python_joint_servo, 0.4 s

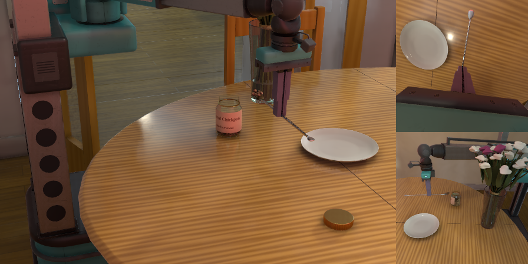R joints 67 94 311 1 -95 19, 369 -757 128, 0 3 -100, -100 -7 0, 3. Torso joints 573. Camera -240 -1959 686, 28 86 -42, 95 -31 -1
arm.servo_j([1.175, 1.635, 0.311, 0.011, -1.665, 0.330])
arm.gripper.move(0.003)
torso.move(0.573)

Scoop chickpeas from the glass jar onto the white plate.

arm.servo_j([1.183, 1.624, 0.333, 0.009, -1.639, 0.539])
arm.gripper.move(0.000)
